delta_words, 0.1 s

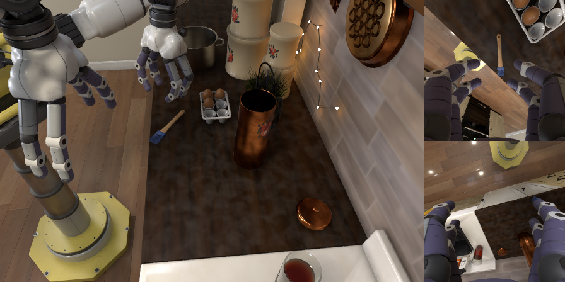R -308 500 477, 0 100 0, 17 0 99, 202, tips 29 -117 235, 29 116 235, -29 116 235, -29 -116 235. L -170 671 863, -9 99 -10, 80 1 -60, 88, tips 29 63 234, 29 -50 233, -29 -50 233, -29 51 234. Camera 1765, 1 74 67, 100 -1 0

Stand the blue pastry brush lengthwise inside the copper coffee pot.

R right 0 L right 6 down 19 away 1 tipaway 2 ccw 1 tipright 2 close 21t500488500i500513481m500513481r500487481
